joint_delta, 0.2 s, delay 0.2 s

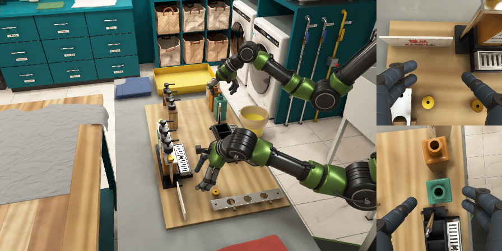R joints 8 22 98 8 -76 141, 666 -325 169, 14 -31 -94, -91 -42 0, 68, tips 0 -43 145, 12 42 146, -12 42 147. L joints -6 14 92 27 -66 103, 676 144 88, 46 17 -87, 34 -94 0, 67, tips 0 43 146, 12 -41 147, -12 -42 147. Torso joints 714. Base. Camera 543 856 835, 19 -79 -59, -97 -22 -1

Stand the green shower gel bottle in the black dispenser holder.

R515480438538572441489t500508500i500492500m500492500 L500500500500500500501t500500500i500500500m500500500 B500500500
